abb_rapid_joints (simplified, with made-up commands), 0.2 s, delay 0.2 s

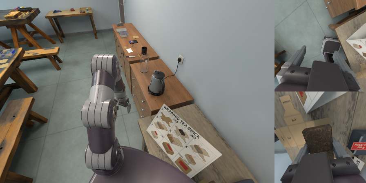R joints 60 15 66 108 -2 -9 -106, 161 -358 126, 0 0 -100, 74 -67 0, 75. L joints 21 31 20 108 0 21 -22, 392 319 222, 0 0 -100, 0 -100 0, 94. Torso joints 856. Base. Camera 15 32 930, 61 27 -75, 41 -91 0
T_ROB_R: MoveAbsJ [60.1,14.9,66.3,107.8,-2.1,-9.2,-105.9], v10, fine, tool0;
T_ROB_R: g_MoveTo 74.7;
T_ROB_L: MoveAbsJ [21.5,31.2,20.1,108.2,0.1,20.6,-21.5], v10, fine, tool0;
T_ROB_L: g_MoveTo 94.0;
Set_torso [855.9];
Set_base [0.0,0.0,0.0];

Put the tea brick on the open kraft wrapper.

T_ROB_R: MoveAbsJ [54.2,15.1,65.6,107.6,-1.2,-8.4,-101.8], v150, fine, tool0;
T_ROB_R: g_MoveTo 67.1;
T_ROB_L: MoveAbsJ [21.5,31.1,20.1,108.3,0.1,20.5,-21.6], v40, fine, tool0;
Set_base [-10.8,-3.8,-0.8];
